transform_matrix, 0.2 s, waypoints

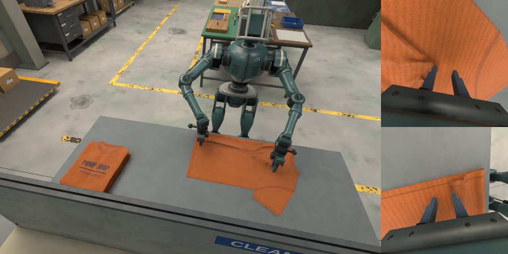R 507 -226 833, -14 0 -99, -99 0 14, 35. L 637 247 836, 16 -1 -99, 99 -2 16, 36. Base. Camera 1468 -164 1906, -71 -10 -70, -17 98 3
right matrix: -0.002 -0.990 -0.140 0.507 -1.000 0.003 -0.001 -0.226 0.002 0.140 -0.990 0.833; gripper: 0.035
left matrix: 0.023 0.987 0.159 0.637 1.000 -0.022 -0.008 0.247 -0.005 0.159 -0.987 0.836; gripper: 0.036
base: 0.000 0.000 0.000

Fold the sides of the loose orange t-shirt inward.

right matrix: -0.003 -0.997 -0.075 0.522 -1.000 0.003 -0.001 -0.229 0.001 0.075 -0.997 0.845
left matrix: 0.023 0.980 0.196 0.648 1.000 -0.022 -0.009 0.246 -0.004 0.197 -0.980 0.849
